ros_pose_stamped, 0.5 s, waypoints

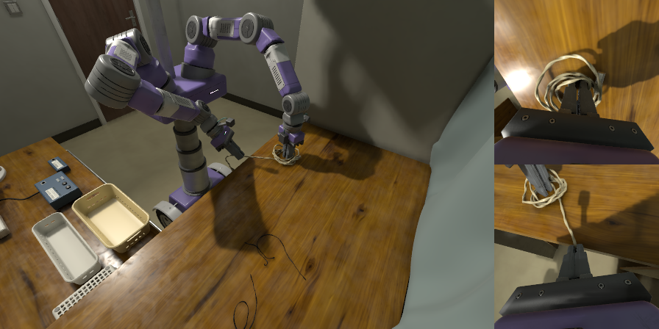R 430 -75 22, 62 26 -74, 39 -92 0, 4. L 575 52 12, 0 0 -100, 94 -35 0, 9. Camera 867 -600 579, -45 59 -66, 80 61 0
right_pose: {position: {x: 0.4300, y: -0.0748, z: 0.0220}, orientation: {x: -0.913, y: -0.188, z: -0.354, w: 0.071}}
right_gripper: {position: 0.0040}
left_pose: {position: {x: 0.5753, y: 0.0523, z: 0.0121}, orientation: {x: 0.823, y: 0.569, z: -0.001, w: 0.000}}
left_gripper: {position: 0.0086}

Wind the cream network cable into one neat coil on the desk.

right_pose: {position: {x: 0.4245, y: -0.0777, z: 0.0223}, orientation: {x: -0.913, y: -0.192, z: -0.352, w: 0.072}}
right_gripper: {position: 0.0004}
left_pose: {position: {x: 0.5759, y: 0.0523, z: 0.0122}, orientation: {x: 0.822, y: 0.569, z: 0.000, w: 0.000}}
left_gripper: {position: 0.0055}
